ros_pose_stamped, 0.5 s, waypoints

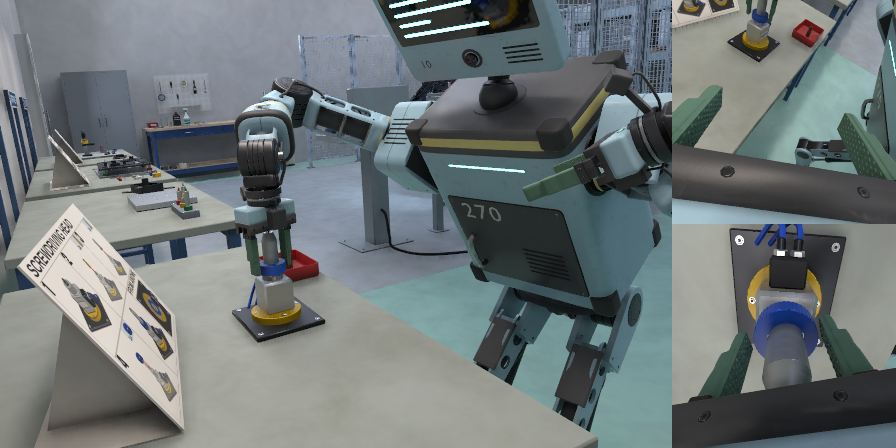R 513 -248 118, -1 0 -100, -99 -11 1, 64. L 329 224 296, 15 -89 -42, -97 -21 9, 110. Base. Camera 1000 614 432, -59 -77 -24, -78 62 -7
right_pose: {position: {x: 0.5128, y: -0.2483, z: 0.1182}, orientation: {x: 0.746, y: -0.666, z: -0.004, w: 0.001}}
right_gripper: {position: 0.0643}
left_pose: {position: {x: 0.3286, y: 0.2242, z: 0.2957}, orientation: {x: 0.670, y: -0.512, z: 0.393, w: 0.366}}
left_gripper: {position: 0.1100}
base: {forward: 0.0000, left: 0.0000, turn_left: 0.000}

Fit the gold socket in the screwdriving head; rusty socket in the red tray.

right_pose: {position: {x: 0.5126, y: -0.2488, z: 0.1180}, orientation: {x: 0.978, y: -0.209, z: -0.002, w: 0.003}}
left_pose: {position: {x: 0.3286, y: 0.2240, z: 0.2961}, orientation: {x: 0.670, y: -0.512, z: 0.393, w: 0.366}}
base: {forward: 0.0001, left: -0.0002, turn_left: 0.000}
